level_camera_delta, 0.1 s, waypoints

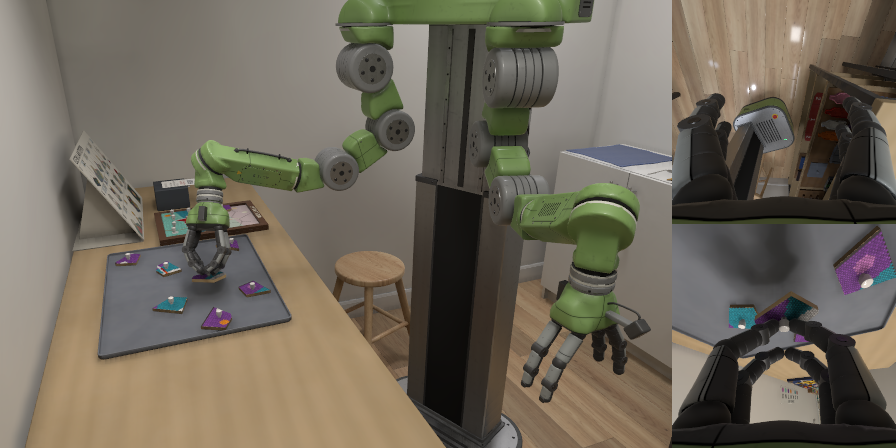R -301 520 1057, -3 86 -50, 100 0 -7, 8, tips 18 -11 147, 18 13 147, -18 8 145, -18 -8 145. L 355 504 653, 0 100 0, -91 0 -41, 126, tips 18 74 147, 18 -74 147, -18 -74 147, -18 74 147. Base. Camera 601, 0 37 93, 100 1 0

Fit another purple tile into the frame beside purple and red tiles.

R455492585501538500492t500504498i500495499m500501500r500500499 L499499501 B500500500
